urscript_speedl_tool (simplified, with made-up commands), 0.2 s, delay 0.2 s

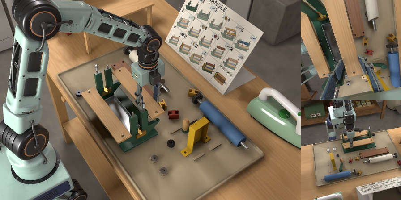R -5 964 848, 0 100 1, 83 -1 56, 55. Base. Camera 1112, 0 75 66, 100 0 0

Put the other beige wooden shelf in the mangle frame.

speedl(in_tool([0.000, -0.002, 0.012, 0.00, 0.00, 0.00]), a=5)
rq_move(171)
set_base([0.000, 0.000, 0.00])
